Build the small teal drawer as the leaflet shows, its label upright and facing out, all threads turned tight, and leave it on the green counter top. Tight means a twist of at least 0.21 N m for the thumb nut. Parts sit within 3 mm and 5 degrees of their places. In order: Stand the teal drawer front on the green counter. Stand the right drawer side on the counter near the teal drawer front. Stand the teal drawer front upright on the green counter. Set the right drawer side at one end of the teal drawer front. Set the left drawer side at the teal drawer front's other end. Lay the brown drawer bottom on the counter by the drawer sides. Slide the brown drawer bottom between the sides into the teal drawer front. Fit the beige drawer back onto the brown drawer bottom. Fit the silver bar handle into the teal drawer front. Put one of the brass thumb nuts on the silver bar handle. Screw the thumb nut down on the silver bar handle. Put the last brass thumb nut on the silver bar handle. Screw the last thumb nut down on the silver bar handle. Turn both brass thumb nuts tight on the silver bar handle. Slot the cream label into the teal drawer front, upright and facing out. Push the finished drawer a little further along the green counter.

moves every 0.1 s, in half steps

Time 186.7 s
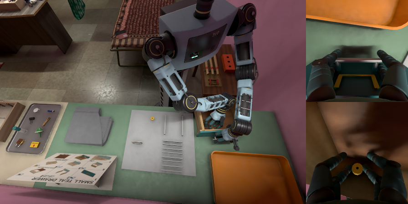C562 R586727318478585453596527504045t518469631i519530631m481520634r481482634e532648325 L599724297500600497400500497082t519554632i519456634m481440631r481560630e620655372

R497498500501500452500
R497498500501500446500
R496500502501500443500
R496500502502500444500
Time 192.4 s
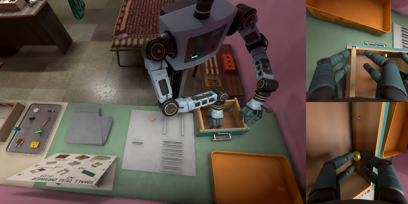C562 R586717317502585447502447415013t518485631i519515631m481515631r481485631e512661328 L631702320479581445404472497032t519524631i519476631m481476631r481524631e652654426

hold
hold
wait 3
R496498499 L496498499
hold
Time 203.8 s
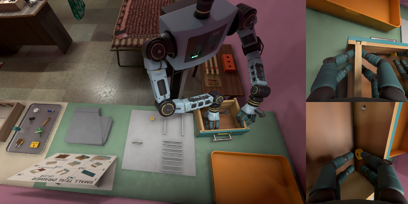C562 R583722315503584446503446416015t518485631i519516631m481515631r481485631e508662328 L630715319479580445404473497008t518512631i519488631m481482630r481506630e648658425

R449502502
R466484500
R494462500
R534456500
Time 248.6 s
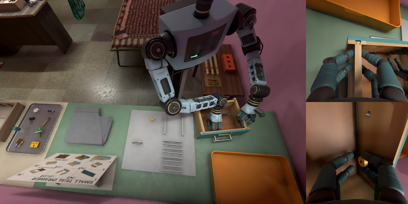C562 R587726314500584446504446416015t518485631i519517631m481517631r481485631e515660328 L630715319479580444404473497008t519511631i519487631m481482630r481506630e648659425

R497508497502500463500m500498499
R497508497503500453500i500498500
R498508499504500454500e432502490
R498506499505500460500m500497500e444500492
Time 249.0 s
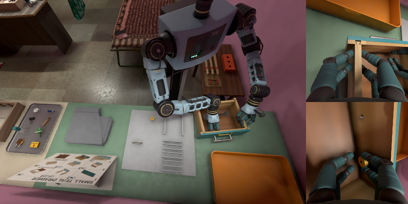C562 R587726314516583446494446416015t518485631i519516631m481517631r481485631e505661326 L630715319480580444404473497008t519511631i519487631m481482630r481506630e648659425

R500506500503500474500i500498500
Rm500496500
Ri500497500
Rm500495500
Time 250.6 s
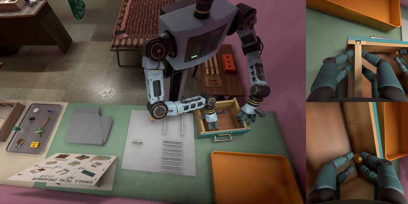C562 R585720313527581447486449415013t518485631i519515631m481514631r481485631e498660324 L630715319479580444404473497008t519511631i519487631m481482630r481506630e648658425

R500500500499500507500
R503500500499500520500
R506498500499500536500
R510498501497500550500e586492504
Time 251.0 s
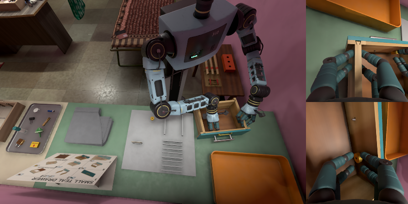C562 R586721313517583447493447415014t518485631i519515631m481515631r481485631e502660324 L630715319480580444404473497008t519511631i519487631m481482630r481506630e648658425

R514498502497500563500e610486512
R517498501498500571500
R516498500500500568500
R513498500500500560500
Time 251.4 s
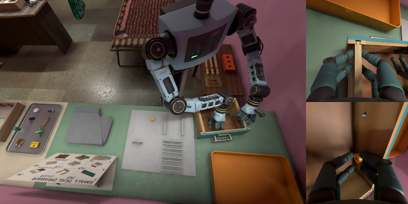C562 R588721313485582445513447416013t518485631i519514631m481515631r481485631e521657328 L630715319479580444404473497008t519511631i519487631m481482630r481506630e648659425

R504508501500500544500
R497518500500500528500i500502501
R487530500
R483536499500500506500i500502501
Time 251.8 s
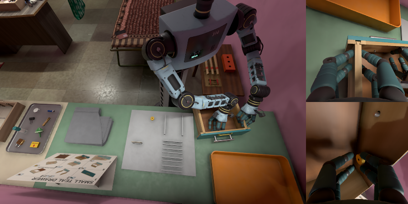C562 R587724313472578445522449417014t518485631i519515631m481515631r481485631e531656333 L630715319479580444404473497008t519511631i519487631m481482630r481506630e648659425

R486528498
R490518499501500498500
R491510498502502491500
R493508496502502478500i500499500
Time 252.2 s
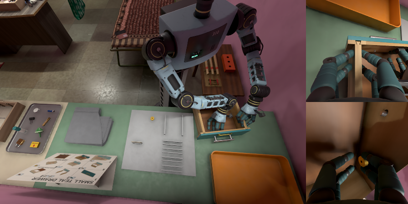C562 R587726313474579445521449417016t518485631i519517632m481516631r481485631e530656334 L630715319479580444404473497008t519511631i519487631m481482630r481506630e648659425

R493508496503502466500i500498500
R493508496503500453500e423514464
R494506498504500443500i500498500e412512462
R494506498505500439500i500498500m500498501
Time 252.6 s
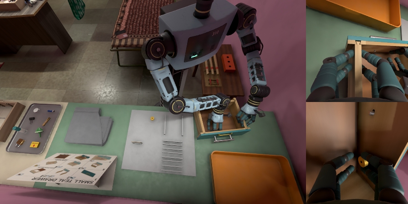C562 R587726313495583445508445417015t518485631i519516631m481516631r481485631e520658329 L630715319479580444404473497008t519511631i519487631m481482630r481506630e648659425

R496506499505500439500i500498500m500498501
R497506500505500441500i500498499m500497501
R497508500504500449500
R500508500503500459500i500498499
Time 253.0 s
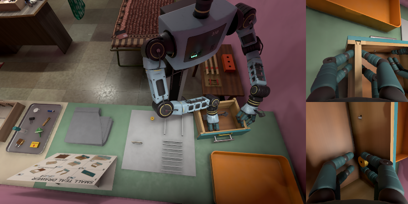C562 R587726313521582446491447416015t518485631i519516631m481516632r481485631e505660326 L630715319480580444404473497008t519511631i519487631m481482630r481506630e648658425

R500506500503500474500
Ri500497500
R497494500502500494500
R494482500
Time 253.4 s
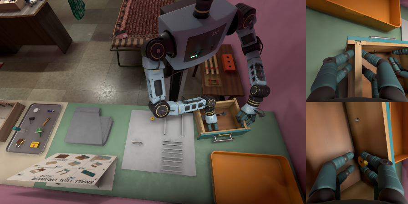C562 R587725313527580447486449415014t518485631i519515631m481515632r481485631e501660325 L630715319480580444404473497008t519511631i519487631m481482630r481506630e648658425

R490472499m500497499e484490484
R489464501
R490472502m500499499
R493484502i500501500m500501500
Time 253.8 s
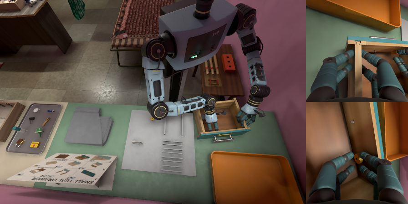C562 R585721313528580447486449415012t518485631i519513631m481513631r481485631e498659323 L630715319479580444404473497008t519511631i519487631m481482630r481506630e648659425

Ri500502500m500502500
hold
hold
R502500501499500510500m500501500
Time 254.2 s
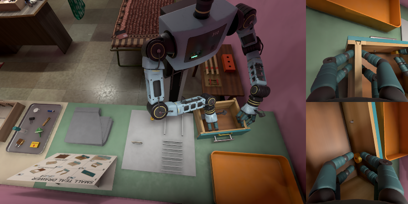C562 R585720313527580447486449415014t518485631i519515631m481514631r481485631e498659323 L630715319479580444404473497008t519511631i519487631m481482630r481506630e648659425

R504500501499500520500
R508500499499500536500
R510500501499500548500
R513500500499500564500
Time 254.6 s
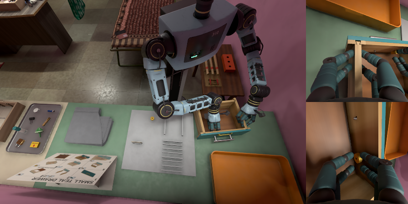C562 R586721313510584446497446416013t518485631i519514631m481515631r481485631e506659324 L630715319480580444404473497008t519511631i519487631m481482630r481506630e648659425

R514498499498500571500
R514498502499500570500
R511498499500500560500i500502501e608474536
R504508501500500544500
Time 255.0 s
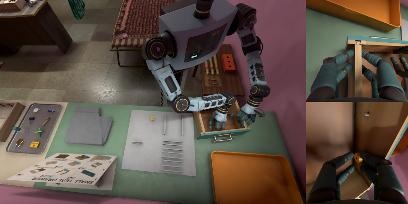C562 R588721313479581445517448416012t518485631i519514631m481515631r481485631e525656329 L630715319479580444404473497008t519511631i519487631m481482630r481506630e648659425

R496516499500500528500i500503501
R488530498
R484536497
R487530497
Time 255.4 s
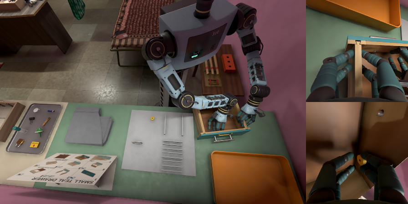C562 R587725313472578444522449417015t518485631i519517632m481515631r481485631e531655333 L630715319479580444404473497008t519511631i519487631m481482630r481506630e648658425

hold
R490512497502502494500
R491510495503502484500i500499500
R491508495503502471500i500498500
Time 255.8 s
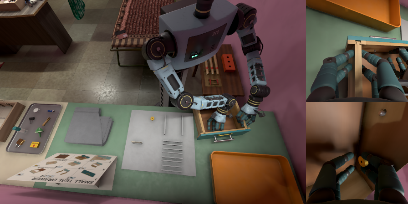C562 R587726313475579444521448417016t518485631i519517631m481516631r481485631e529656333 L630715319479580444404473497008t519511631i519487631m481482630r481506630e647659425

R493508496504502461500
R493508496504502454500i500498500m500498500
R493508496504502451500i500497500e424510470
R494508498503502459500
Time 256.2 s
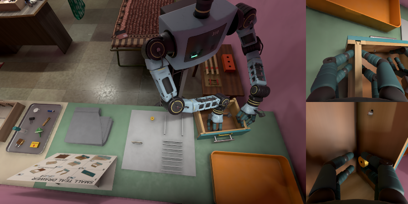C562 R587726313496584445507446416015t518485631i519516632m481517631r481485631e519658328 L630715319479580444404473497008t519511631i519487631m481482630r481506630e648658425

R494508498503500466500m500497501
R496508499i500498499
R496506499i500498499m500497500
R496494499m500497500
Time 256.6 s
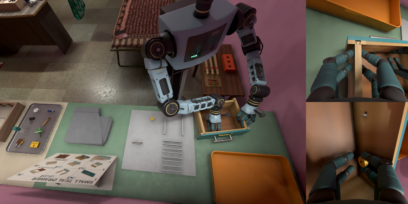C562 R587726313506584446501445416014t518485631i519516631m481516631r481485631e512659326 L630715319479580444404473497008t519511631i519487631m481482630r481506630e648658425

R496482499
R496470499m500497500
R494464500i500498500
R494470500
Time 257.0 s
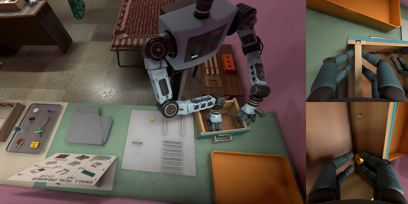C562 R586721313506584446501446416012t518485631i519513631m481513631r481485631e511658325 L630715319479580444404473497008t519511631i519487631m481482630r481506630e648658425

Ri500501500m500501500
Rm500502500
Ri500502500
hold
hold
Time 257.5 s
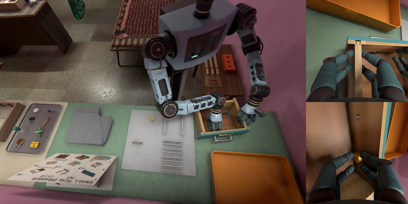C562 R586720313506584446501446416013t518485631i519514631m481515631r481485631e510658324 L630715319479580444404473497008t519511631i519487631m481482630r481506630e648658425

R502500501500500506500
R504500501500500516500
R507500501498500527500
R508500499499500536500
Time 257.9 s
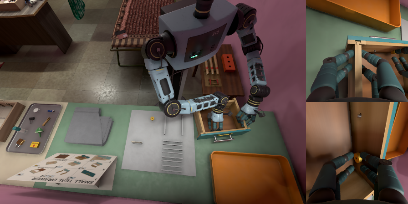C562 R587720313498584446506446416013t518485631i519514631m481515631r481485631e514658325 L630715319479580444404473497008t519511631i519487631m481482630r481506630e648658425

R508500499500500534500i500502501
R506498500500500528500
R503498500500500518500
hold
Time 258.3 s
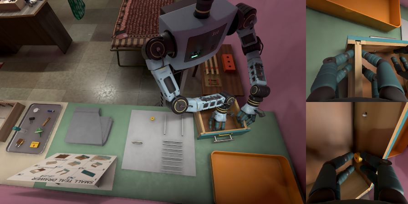C562 R588720313485583446514447416013t518485631i519514631m481515631r481485631e523656328 L630715319479580444404473497008t519511631i519487631m481482630r481506630e648658425

hold
hold
Ri500502500
hold
Ri500503500
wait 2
R500496500501500493500i500503501
R502492501502498486500e482498485
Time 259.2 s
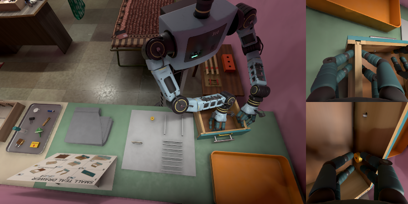C562 R588720313486583446514447416014t518485631i519515631m481515631r481485631e523656328 L630715319479580444404473497008t519511631i519487631m481482630r481506630e648658425

R502488501501496477500i500503501
R502486501502494473500
R502486501502494473500
R506488502501496477500
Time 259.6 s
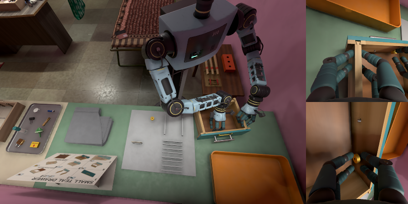C562 R589718313500584446509446416015t518485631i519516631m481515631r481485631e517656325 L630715319479580444404473497008t519511631i519487631m481482630r481506630e648658425

R526492503500498484500 Lt499474486i501536477m501534480
R546498502
R543518502
R526536501i500501500
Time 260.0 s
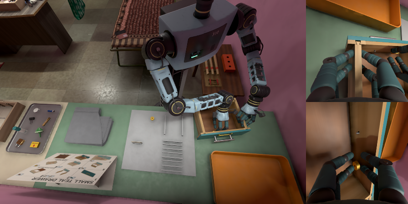C562 R595719313504584446506446416014t518485631i519516631m481515631r481485631e519656326 L630715319479580444404473497008t518511631i519487631m481482630r481506630e648658425

R494536500
R473524498i500501501
R470510498e476500488
hold
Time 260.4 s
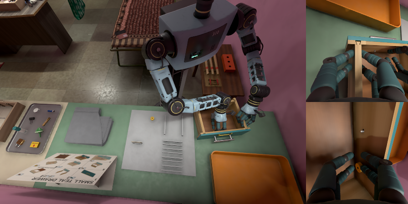C562 R593722313504584446507446416015t518485631i519516632m481516631r481485631e518657327 L630715319479580444404473497008t518511631i519487631m481482630r481506630e648658425

hold
Ri500500499
Ri500499499
Rm500498499
R488502498m500497499
R478498498
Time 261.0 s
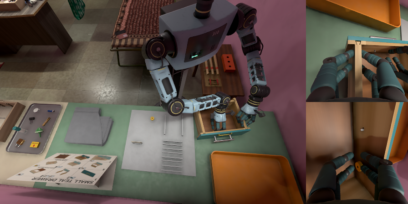C562 R592722313504584446507446416014t518485631i519515631m481516631r481485631e518657326 L630715319479580444404473497008t518511631i519487631m481482630r481506630e648659425

R469498497
R462504499503500500500m500497500
R457506498
R456506500
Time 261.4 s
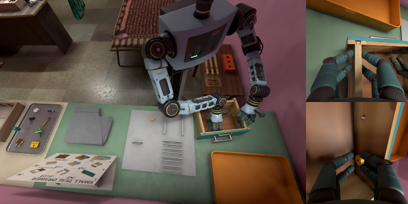C562 R587723313504584446507446416014t518485631i519515631m481514631r481485631e513657324 L630715319479580444404473497008t518511631i519487631m481482630r481506630e648658425

R463502500m500499500
R476500501m500501500
hold
Ri500498500
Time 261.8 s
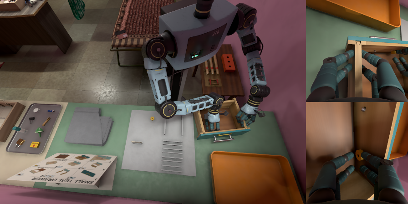C562 R583722313505584447507446416016t518485631i519517631m481514631r481485631e508658323 L630715319479580444404473497008t518511631i519487631m481482630r481506630e648658425

Rm500501500
Ri500497500
R491502498
R481500497i500496500
R474496497
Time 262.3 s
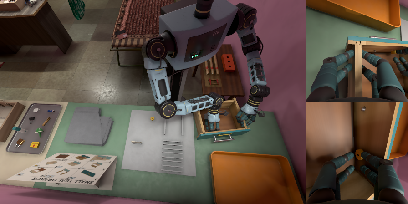C562 R583722313505584447507446416015t518485631i519517631m481515631r481485631e508658323 L630715319479580444404473497008t518511631i519487631m481482630r481506630e648658425

R466502497
R467502499
R480484499i500497499
R500462500i500497499e502488486
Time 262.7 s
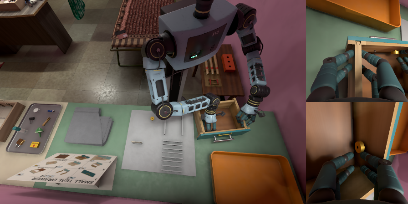C562 R578722312505584447507447416013t518485631i519515632m481515631r481485631e504658322 L630715319479580444404473497008t518511631i519487631m481482630r481506630e648658425

R534456503i500500499
R567468504i500502500
R591490506
R597506506
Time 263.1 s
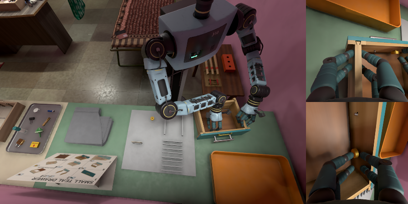C562 R586716313504585447507447416013t518485631i519514631m481515631r481485631e511656322 L630715319479580444404473497008t518511631i519487631m481482630r481506630e648659425

R571526505
R537540502
R499538502
R474524499e481504495
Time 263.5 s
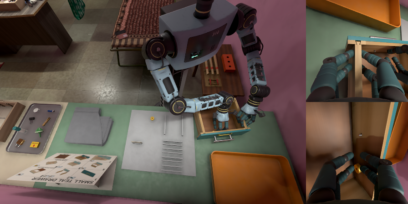C562 R595721313504584447507446416013t518485631i519514631m481515631r481485631e520657327 L630715319479580444404473497008t518511631i519487631m481482630r481506630e648659425

R472510500
hold
R488504498m500500501
R491504498
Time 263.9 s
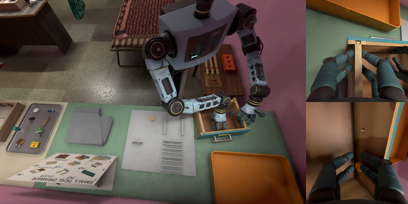C562 R593722313505584446507446416014t518485631i519515631m481516631r481485631e518657326 L630715319479580444404473497008t518511631i519487631m481482630r481506630e648659425

hold
Lt501474486r500463467
R487502497m500499500
R478498498
R469498497
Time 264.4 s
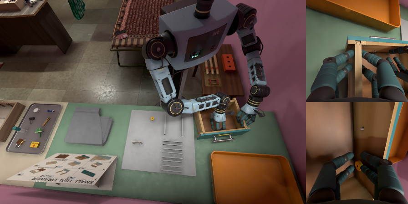C562 R591722313504584446507446416014t518485631i519515631m481516631r481485631e517657325 L630715319479580444404473497008t519511631i519487631m481482630r481506630e648659425

R460504498m500498500
R457508498
R454508498
R462502499m500501500
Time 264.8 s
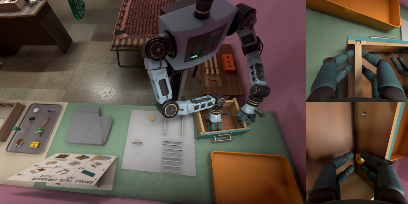C562 R585723313505585447507447416014t518485631i519515631m481514631r481485631e511658324 L630715319479580444404473497008t519511631i519487631m481482630r481506630e648659425

Rm500501500
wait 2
Ri500498500
Ri500497500
R491502498
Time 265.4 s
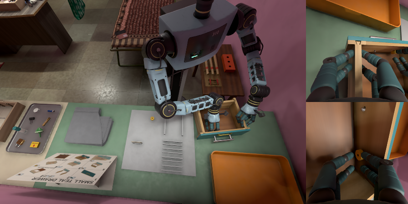C562 R583722313505584447507446416015t518485631i519517631m481515631r481485631e508658323 L630715319479580444404473497008t519511631i519487631m481482630r481506630e648659425

R484500497
R474498497i500497500
R466502497i500496500
R466502497
